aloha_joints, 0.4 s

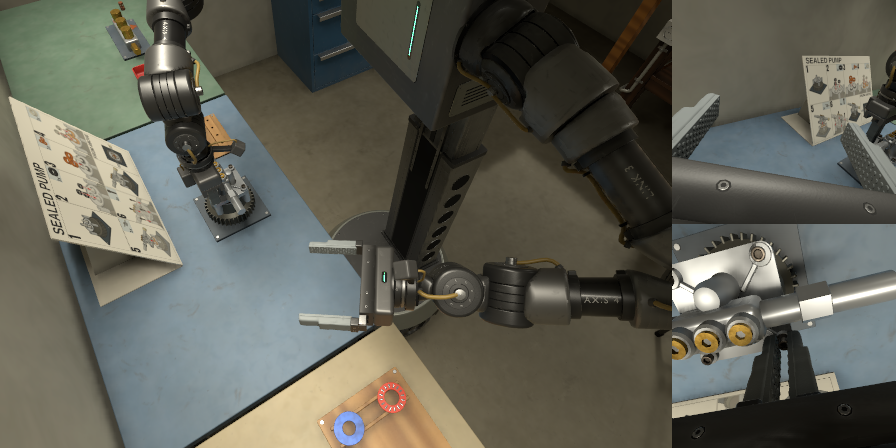R joints 86 3 -106 79 -73 -1 163, 530 -40 118, 0 1 -100, -6 100 1, 8. L joints -29 77 -9 133 19 -3 -127, 457 332 304, 84 -54 -7, -55 -84 -5, 110. Torso joints 871. Base. Camera 553 571 868, -26 -47 -84, -88 48 1
[-0.505, 1.338, -0.152, 2.319, 0.329, -0.049, -2.218, 1.00, 1.500, 0.055, -1.849, 1.370, -1.275, -0.010, 2.837, 0.08, 0.871, 0.000, 0.000, 0.000]

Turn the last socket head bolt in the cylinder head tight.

[-0.504, 1.338, -0.152, 2.319, 0.329, -0.049, -2.218, 1.00, 1.504, 0.055, -1.855, 1.373, -1.271, -0.004, 2.796, 0.21, 0.871, 0.000, 0.000, 0.000]
